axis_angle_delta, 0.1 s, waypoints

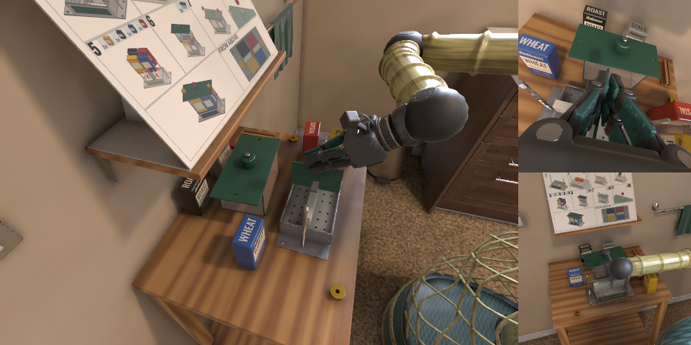R 659 157 186, 76 13 -64, 17 -99 1, 3. Camera 541 567 581, 38 -59 -71, -87 -49 -7

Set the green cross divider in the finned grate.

position: 0.0 0.0 -2.1; gripper: 0.0
